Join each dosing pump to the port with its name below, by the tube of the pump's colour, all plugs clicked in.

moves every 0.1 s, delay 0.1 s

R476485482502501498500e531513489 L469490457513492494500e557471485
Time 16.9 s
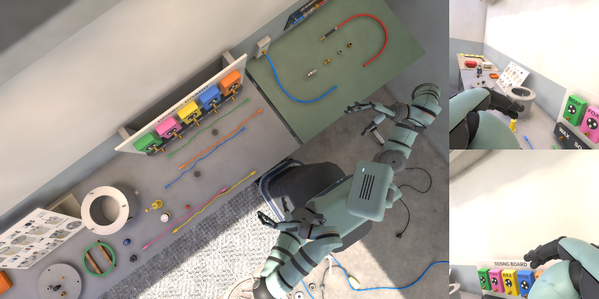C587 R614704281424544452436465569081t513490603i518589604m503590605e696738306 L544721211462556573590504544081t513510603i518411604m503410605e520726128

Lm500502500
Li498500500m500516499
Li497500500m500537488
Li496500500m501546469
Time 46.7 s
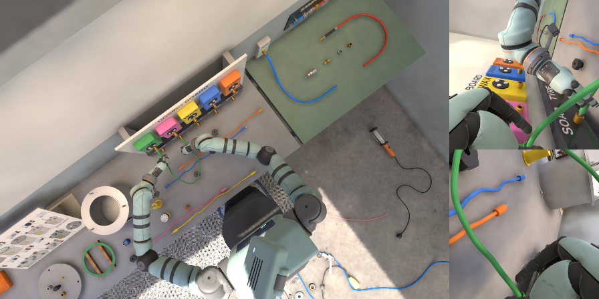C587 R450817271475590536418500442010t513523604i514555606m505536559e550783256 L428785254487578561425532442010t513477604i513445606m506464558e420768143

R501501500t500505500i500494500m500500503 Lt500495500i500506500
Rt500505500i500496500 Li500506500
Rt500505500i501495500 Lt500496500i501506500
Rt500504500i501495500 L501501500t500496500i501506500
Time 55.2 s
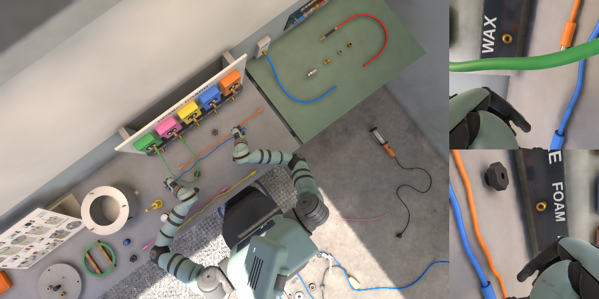C587 R522818292542583538439495579013t513521605i513557605m506536562e590804249 L426818218451583472556505417013t513478604i512443605m506464563e428785144

R506516505 L493515498500497500500
R507518506 L493518497501497500500
R505517504 L495517498501498500500e498497500
R502515502 L498514499500499500500e498496502
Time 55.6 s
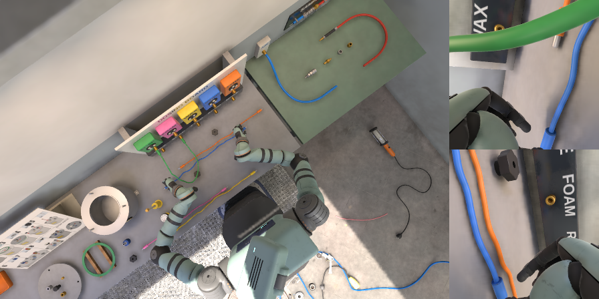C587 R525825294542583538439495579013t513521605i513557605m506536562e594804249 L423825217453583470560505420013t513478604i512443605m506464563e428786143

R500512500 L499511499
R500508500 L500508500
R500505500 L500505500
hold
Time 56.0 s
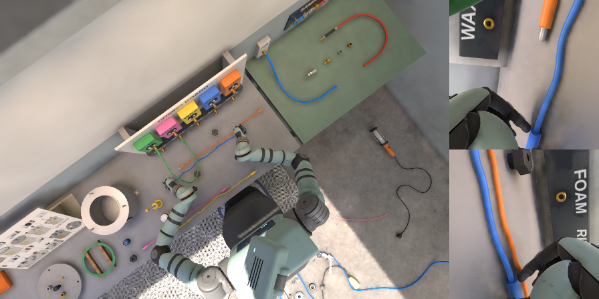C587 R525828294542583538439495579012t511522604i513557605m506536562e594804249 L423828217453583470560505420012t511478604i512443605m506464563e429786143

Rt502499500
Rt502502500i500497500 Lt502499500i500502500
Rt502504500i500495500 Lt502496500i500504500
Ri500495500 Li500504500
Rt503505500i501494500 Li500504500
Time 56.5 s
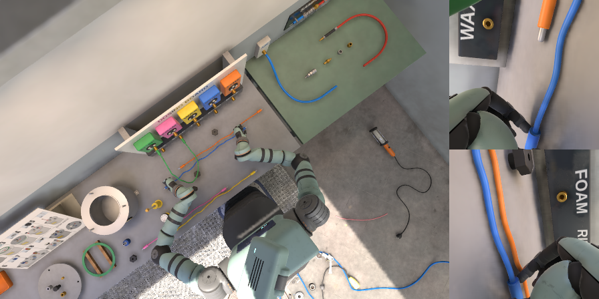C587 R525828294542583538439495579010t510523604i513555606m506536562e594804249 L423828217453583470560505420010t510477604i513445605m506464563e429786144

R501503500t503505500i501494500 Lt502496500i500504500
Ri501493499 Li501504500
Rt502504500i501492499 Lt503496500i501505500
Rt502505500i501492499 Lt503496500i501505500
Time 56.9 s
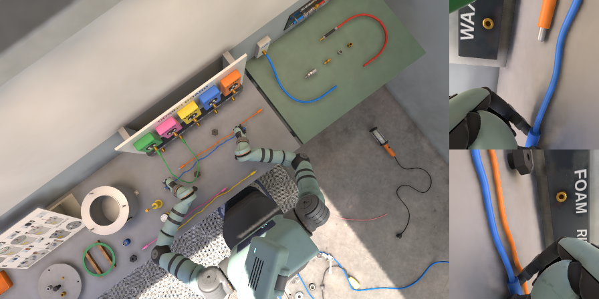C587 R525828294542583538439494579004t511527604i513550606m506536562e594804249 L423828217453583470560505420006t510474604i513448606m506464563e429786143

Rt502505499i501493498 Lt502496501i501506500
Rt503514495i503485493m500500498 Lt502501500i501507499
Rt504522490i504477488m500500497 Lt502492497i501510496m500500499
Rt505524490i505477488 Lt503483494i503518492m500500497
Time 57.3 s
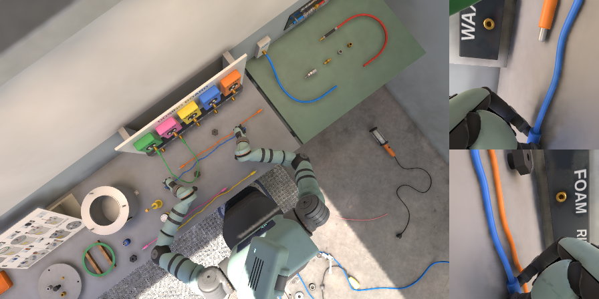C587 R525828295542583538439494579002t511528604i513548605m506536561e595804249 L423828217452583470560505420003t511473605i513451606m506464563e429786143

Rt504523490i504476488m500500497 Lt504476490i505524488
Lm500500497
Rm500500497 Lm500500497
hold
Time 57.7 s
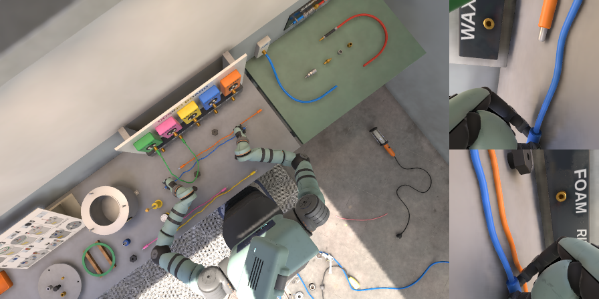C587 R525828295542583538439494579000t511529604i514548605m506536558e595804249 L423828217452583470560506420000t511471604i513452605m506464559e429786143

Lm500500497
Rm500500497
R500500500 L500500499
R500495500 L501495499m500500498
R501486499t504519492i503479490m500501499e494497504 L500486500t504481492i504521490m500500498
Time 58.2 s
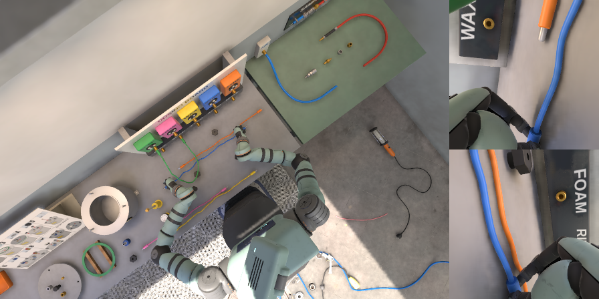C587 R525827295542583538439495579000t511529604i514548605m506536554e594804249 L423827217453583470560505420000t511471604i513452605m506463556e429786143

R502478498t504512496i502486495m500501499e493497504 L500479500t503488496i502514495m500500498
R503472496500499500500t504510497i501489496m500501499e491499502 L502474498501501500500t503490497i502511496m500499498
R504468493500498500500e490500501 L503471496501502500500
R506467486500495499500t503511496i501487495e491502498 L505472492501505500500t502488496i502513495
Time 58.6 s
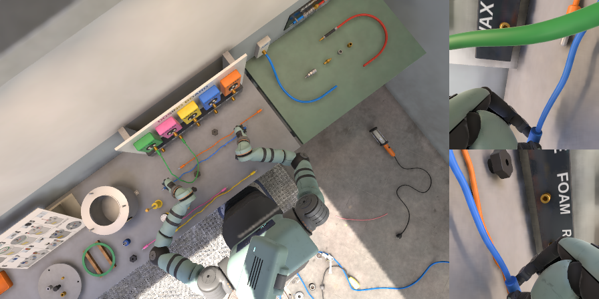C587 R526814293541583538438495578002t512528604i514548606m506538553e594803249 L424815217452583472558506419002t512472604i513452606m506463553e427783142

R508469479500492499500t503514495i502485494e493504495 L507475486501508500500t502486495i503515494
R509474471499489499500t502517494i502482493e496507492 L510479478502511499500t502483494i503517493
R509480466499486499500t503519493i503480491 L512483474502514499500t502481493i503519491
R508485468499484499500t503521491i500478489 L514485476503517499500t503479492i503522490
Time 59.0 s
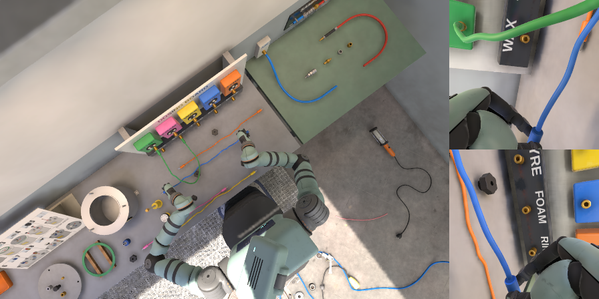C587 R529802281535583544425496566001t511529604i519547606m506538552e596806246 L428805208449584482544508410002t511471604i514452605m506462553e422776131

R505489474499483499500t506522490i500476487 L515485483503518498500t504477490i504523488
R501493485498483499500i503477488 L516485496503518498500
R497497496498482499500 L515484508503518498500
R494501503498482500500t506520492i504480490 L515482515503518498500
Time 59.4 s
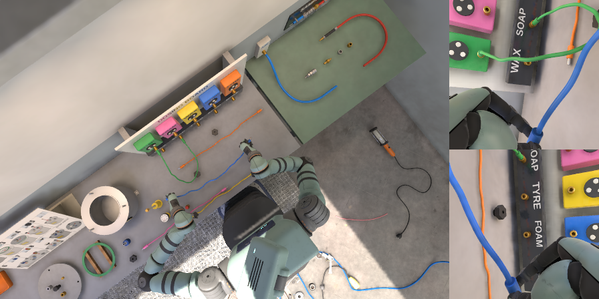C587 R530797273525583549412498547001t511529604i514547606m506538552e601804247 L434798205449586499521511403001t511471604i514453605m506462553e420768121

R493502506498483500500t505513496i502487495 L516481519503518499500
R494501506498483500500t505515495i503485494 L516481520503518499500
R494500505498482500500t503511497i502490496 L515481519504518498500
R493500506498482499500t502511497i501489496 L515481519504518498500
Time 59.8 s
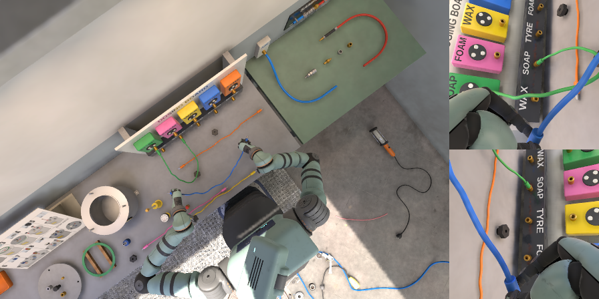C587 R526796276511585552402500522002t513528604i515548606m506538552e607799251 L441789214452586516494515401001t510471604i514453605m506462553e418763123

R492500507498482499500 L516482521504518498500
R491501508498482500500t501512496 L516484525504519498500
R490502510498482500500t501514495i502487495 L517487529503519498500
R487503512498482500500t502516494i503484493 L519490535503518498500
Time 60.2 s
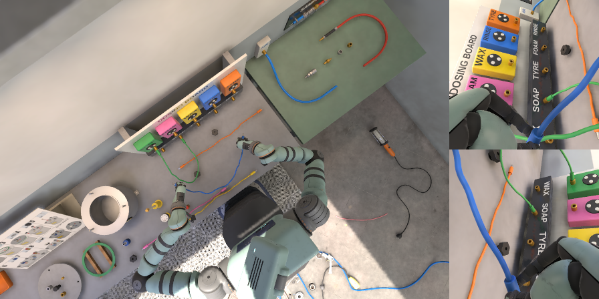C587 R521796279498586551400501495002t513528604i514548606m506538552e609795254 L448781225462586533468521408001t510471604i514453605m506462553e417761130

R485504514499483500500t502518493i503482492 L521493541504518498500t507477490i504522489
R484505516499483500500t503520492i503480491 L521496544504518498500
R483505516498482500500t503522491i501478489 L521497545504518499500
R483505516499482500500t504523490i503477488 L522496545504518499500
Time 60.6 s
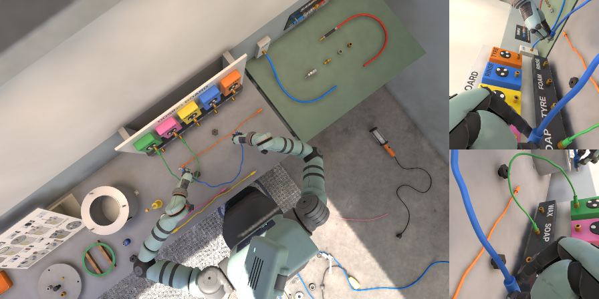C587 R514798286486587546405501468001t512529604i514548605m506538552e604792258 L458778244475585545445526421001t512471604i513453605m506462553e419764146

R483505516499482500500e478488515 L522496545504518498500
R484504514499484500500 L520497541503517498500
R486503512499486500500 L517498537503515499500
R490503508499489500500 L513498527503511499500
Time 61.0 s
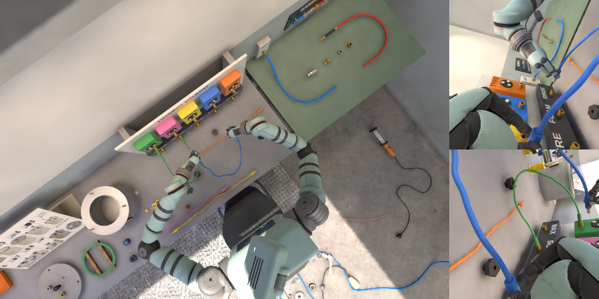C587 R506799292475588539416500445001t512529604i514547605m506538552e596790262 L468775263490583554426530439001t512472604i513453605m506462553e424763163

R493502505500493500500 L509500517502507499500
Rt504520492i503480491 L504501507
Rt504513496i502487495
Rt503510497i501490496 Lt503482494i503515494
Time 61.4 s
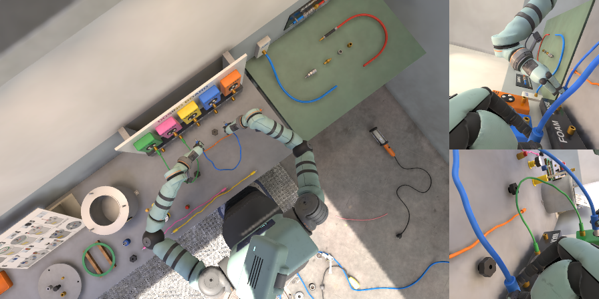C587 R504800295471589536422500438001t512529604i514548606m506538552e593789263 L471775270496582557422532447001t512472604i513453605m506462553e427763168

R500502499i501489496 Lt502489496i501509497
hold
hold
Li502511496
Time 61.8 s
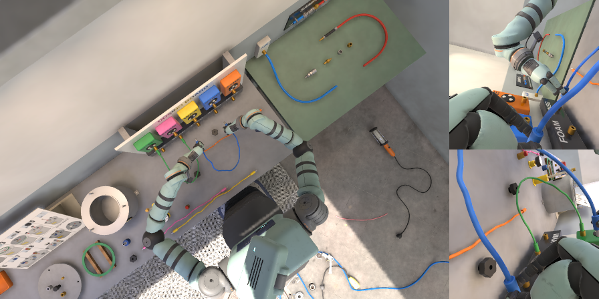C587 R504800295471589536421500438002t513528604i514548606m506538552e593789263 L471775270495582557422532447002t512472604i513452606m506462553e427763168

R500501499
hold
hold
R500501499 B499496500
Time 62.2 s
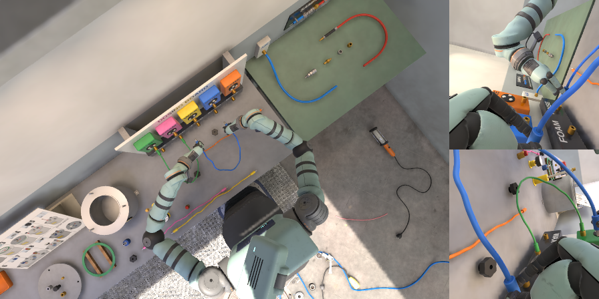C587 R504800294471589537421500438002t513528604i514548606m506538552e593789263 L471775270495582557422532447002t512472604i513452606m506462553e427763168

B498485500
B496470501
B494457501
B492449500
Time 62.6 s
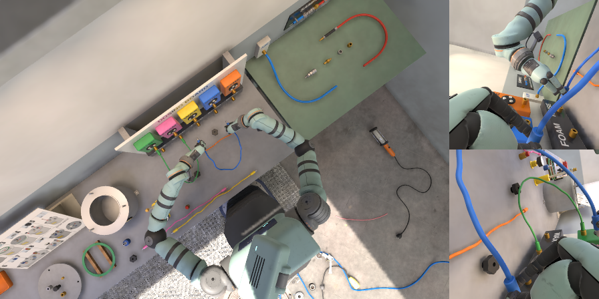C587 R510800298472589537422501438002t513528604i514548606m506538552e604789269 L477775273496582557422533447002t512472604i513452606m506462553e437763173

B492448500
R500501498500499500500t501511496 B493452501
B494461501
B496475500
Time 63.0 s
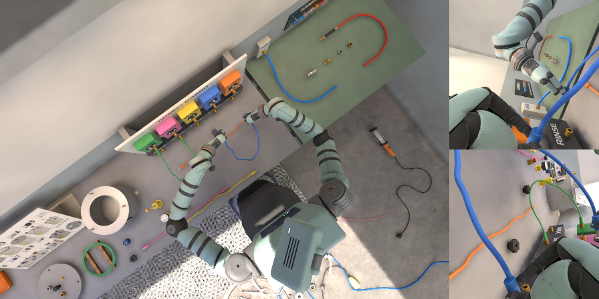C587 R532800309471589536422500437002t512528604i514548606m506538552e621789279 L499775285495582556422532446002t512472604i513452606m506462553e456763183

R495500497
hold
hold
L501501499
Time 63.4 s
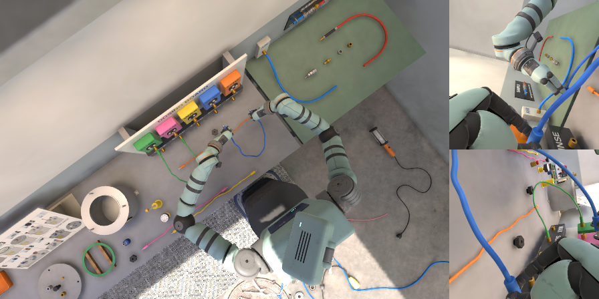C587 R534800311471589536422501437002t512528604i514548606m506538552e623789280 L501775286495582557422532446002t512472604i513452606m506462553e457763183

hold
hold
hold
hold
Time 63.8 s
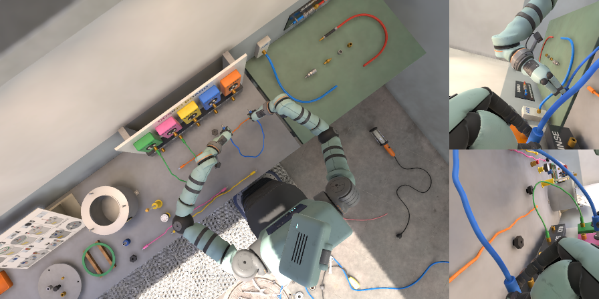C587 R535800311471589536422500437002t512528604i514548606m506538552e624789280 L502775286495582557422532447002t512472604i513452606m506462553e458763184

hold
hold
hold
hold
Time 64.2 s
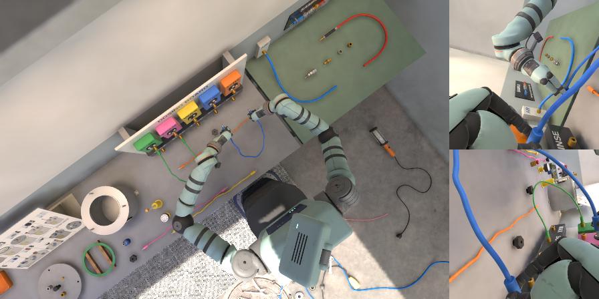C587 R534800311471589536422500437002t512528604i514548606m506538552e624789280 L501775286495582557422532446002t512472604i513452606m506462553e458763184

hold
hold
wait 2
R496505501 L501503504
R491510504500501500500 L500506510499499499500
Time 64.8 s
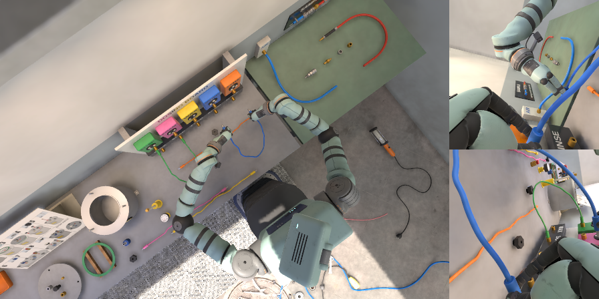C587 R534800311471589536422500437002t512528604i514548606m506538552e623789280 L502775286495582557422532446002t512472604i513452606m506462553e458763185

R484517508499502499500 L499510519498498499500
R478523511499502499500 L498513526498497499500t502488496i502512495
R477524514499502500500t501514496i502486495 L495513528499498499500t502485495i502515494
R478522516500502500500t501516495i502484494 L492510527500498499500t503483494i503517493
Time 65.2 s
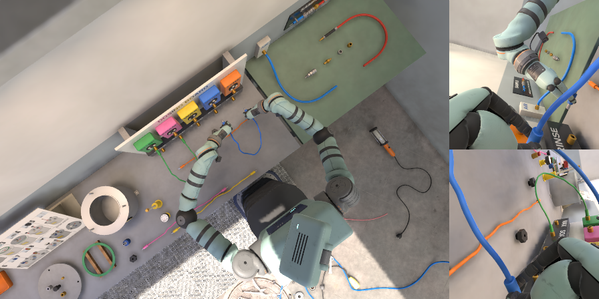C587 R526808315473590535421500439002t512528604i514548606m506538552e613790279 L501780296495584554424532443002t512472604i513452605m506462553e464765193

R482517516t502518493i503482492 L491506521t504481493i504519492
R487512514500501500500t503521492i504480491 L490504516500499500500t504479491i504521490
R491507510t504523490i505478489 L492503510t504476490i504523489
R495503506i504477488 L495502506
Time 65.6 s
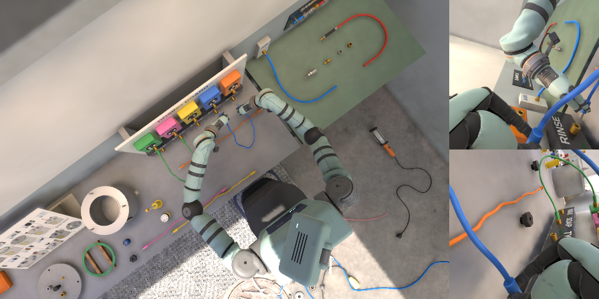C587 R520815322474590535420500440001t510529604i514547606m506538552e605788279 L497782305495584553425532442001t511471604i513452605m506462553e469765199

R498502503t505520492i504480491 Lt504480492i503520491
R499501500501500500500t504513496i502487495 Lt505487496i502513495
Rt504511497i502490496 Lt505490497i500510496
hold
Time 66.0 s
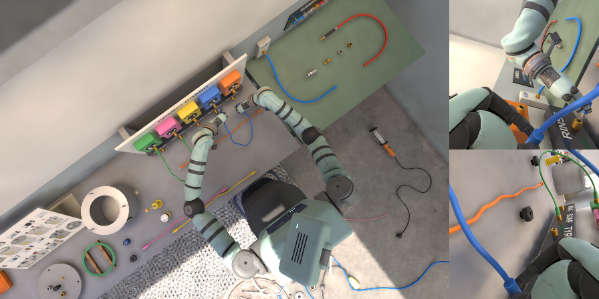C587 R519815324474590536420500440002t510528604i513547606m506538552e604788279 L496782306495584554425532442001t510471604i515452606m506462553e469765199

hold
L500501499
R500500500
R500499500
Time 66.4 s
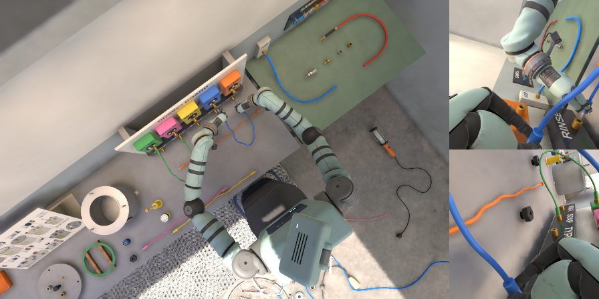C587 R519815324474590536420500440002t511528604i514548605m506538552e604788279 L496782306495584554425532442002t512472604i513452606m506462553e469765199

hold
hold
hold
hold
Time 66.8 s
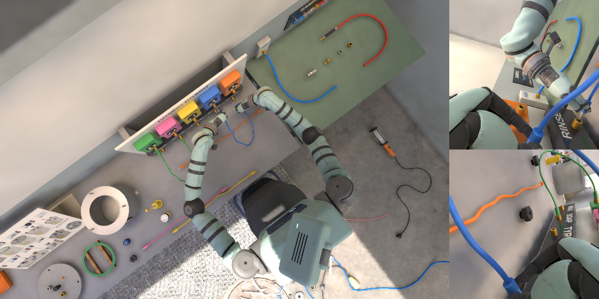C587 R519815324474590536420500440002t511528604i514548605m506538552e604788280 L496782306495584554425532442002t512472604i513452606m506462553e469765199

hold
hold
hold
hold
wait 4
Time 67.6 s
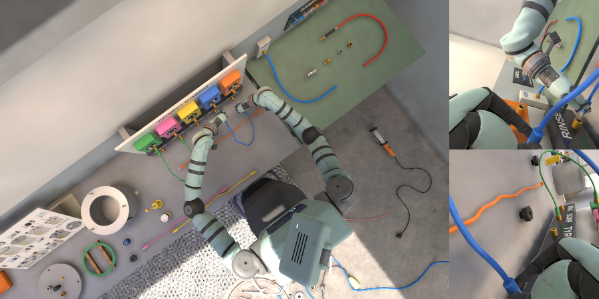C587 R519815324474590536420500440002t511528604i514548605m506538552e604788280 L496782306495584554425532442002t512472604i513452606m506462553e469765199

hold
Rt504512496i501490497
R500501500500501500500 L500501499500500499500
R499501501499503500500 L498500501499500498500
R498501502499504499500 L497500503498500498500
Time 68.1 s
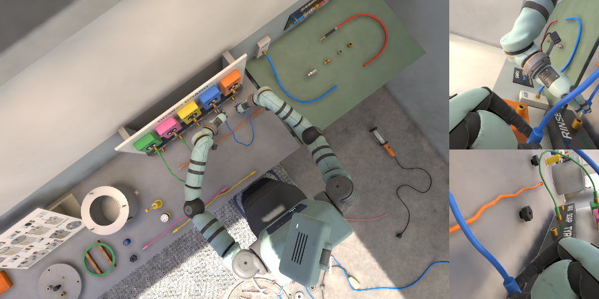C587 R519815324474590536419500441002t512529604i513548606m506538552e604788280 L496783307496584553425533442002t512472604i513452606m506462553e470765200

R497501503499504499500 L498500503498500499500
R498501502499503500500 L498500502499500499500
hold
hold
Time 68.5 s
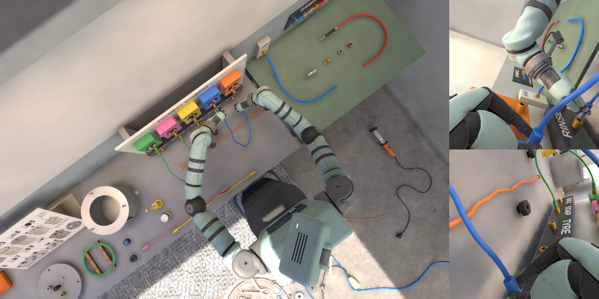C587 R518815325477591535416500446002t512529604i513549606m506538552e603787280 L495782308497586551426533441002t512472604i513452606m506462553e471764201

hold
hold
Lt502488496
L501500499
hold
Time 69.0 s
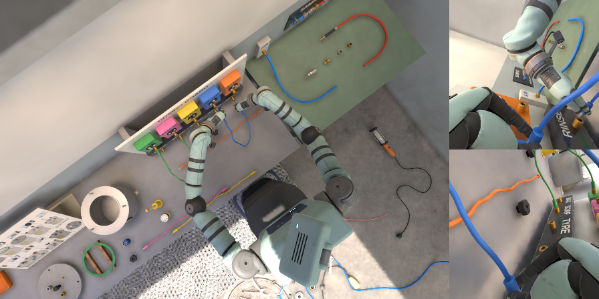C587 R518815325477591535416500446002t512529604i513549606m506538552e603787280 L495782308497586551426533441002t512472604i513452606m506462553e471764201

Rt501511497i502488496
hold
hold
hold
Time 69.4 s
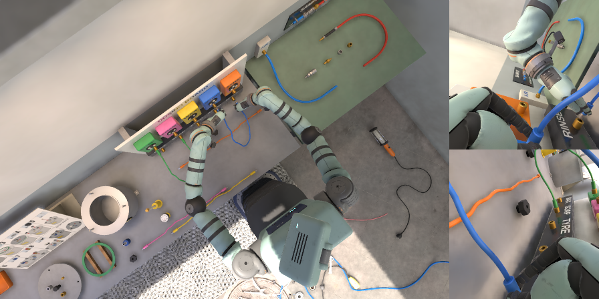C587 R518815325477591535416500446002t512528604i513548606m506538552e603787280 L495782308497586551426533441002t511472604i513452606m506462553e471764201

hold
R498501499 L500501498
R497501499 L499502498
hold
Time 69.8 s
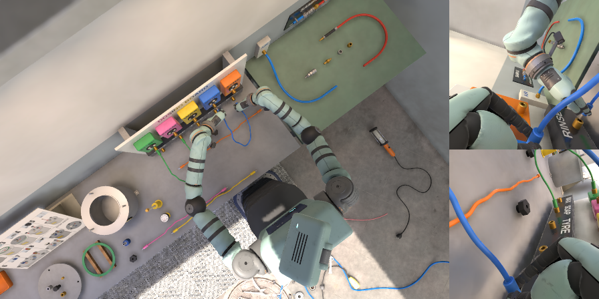C587 R517815325477591535416500446002t512528604i513548606m506538552e602787280 L495782308497586551426533441002t511472604i513452606m506462553e471764201

hold
hold
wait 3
R499500500 L499500500
R498500501 L498501502
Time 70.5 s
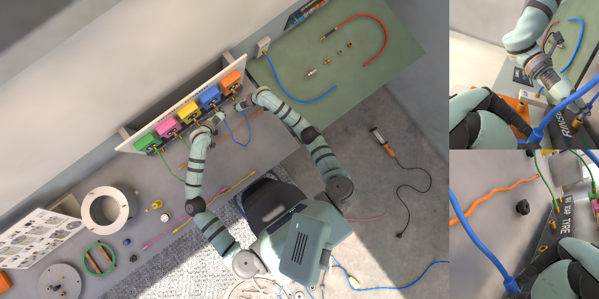C587 R517815325477591535416500446002t512528604i513548606m506538552e602787280 L494782308497586551426533441002t511472604i513452606m506462553e471764201

R498501502 L498501502
hold
R499500500
hold
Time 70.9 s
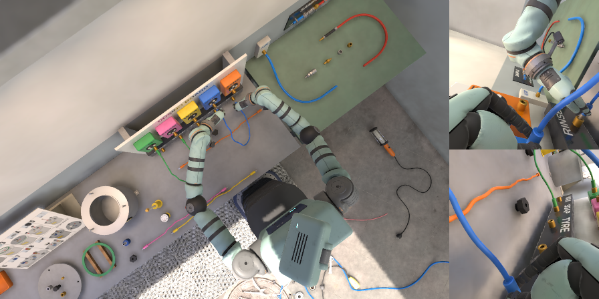C587 R516815326477591535416500446002t512528604i513548606m506538552e601786280 L494782309497586551426533441002t511472604i513452606m506462553e472764202

R500501500
hold
hold
hold
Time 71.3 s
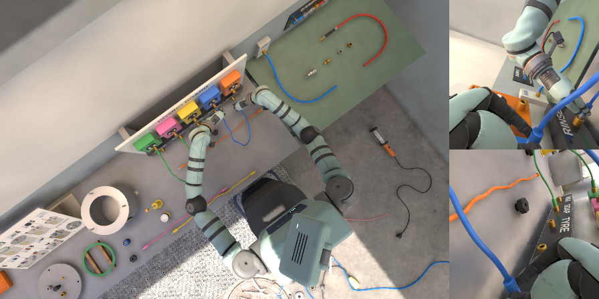C587 R516815326477591535416500446002t512528604i513548606m506538552e601786280 L494782309497586551426533441002t511472604i513452606m506462553e472764202

hold
R499500501499498499500 L500500500500499500500
R499500502498496498500 L500500501500497500500
R498500502t501513495i502488495 L499501502
R497500503t501515494i503485494 L497502503
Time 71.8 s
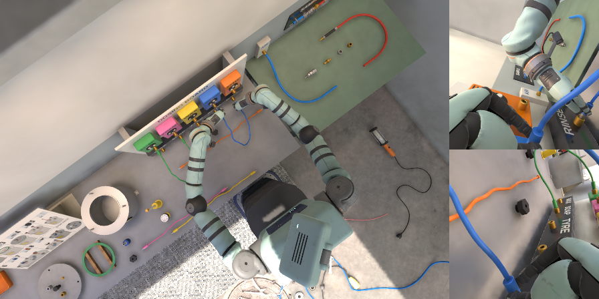C587 R516815326477592533418500443002t512528604i513548606m506538552e599784281 L494782309496586551427533440002t512472604i513452606m506462553e472763202

R496501504t501517493i503483493 L496502504t502486495i502513495
R496501505t501520492i503481491 L496502504t502484494i503515494
R496501504t501521491i502479490 Lt501481493i503517493
Rt501523490i503477488 Lt501479492i503519492
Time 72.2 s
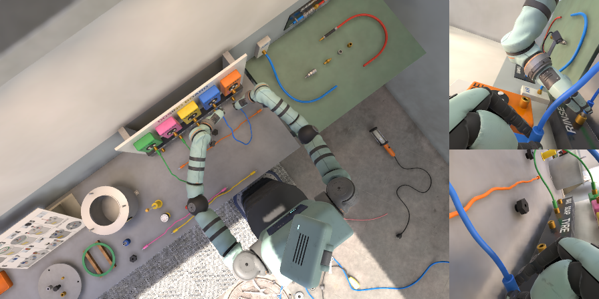C587 R516815328477592533418500443001t512529604i514547606m506538552e597783281 L493782310496586551427533440002t513471604i514452606m506462553e473763203

Lt502477491i503522490
Lt502477490i504523489
hold
Li504523489
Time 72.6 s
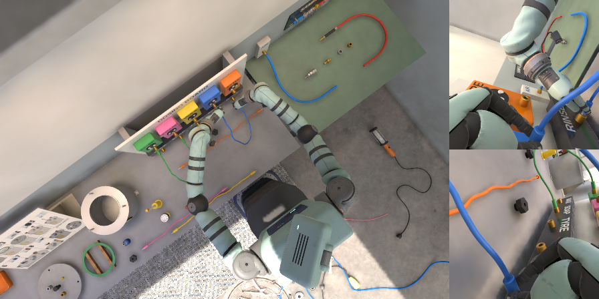C587 R515815328477592533418500443001t513529604i514547605m506538552e597783281 L493782310496586551427533440001t513471604i514452606m506462553e473763203

hold
hold
hold
hold
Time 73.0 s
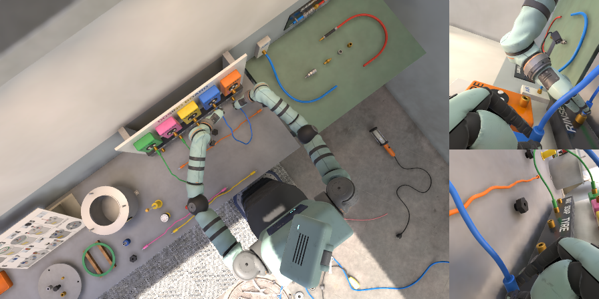C587 R515815328477592533418500443001t513529604i514547605m506538552e597783281 L493782310496586551427533440001t512471604i513452606m506462553e473763203

Rt501522491i503479490 Lt502478490i504522489
R499501500t500511496i501489496 L499501500t501489496i502511496
R500501499t500499500i499500500 L500501499t500501500i499500500
R500501499i500501500 L501501498i499499500
R501501498t500499500i500501500 L501501497t500501500i499498500
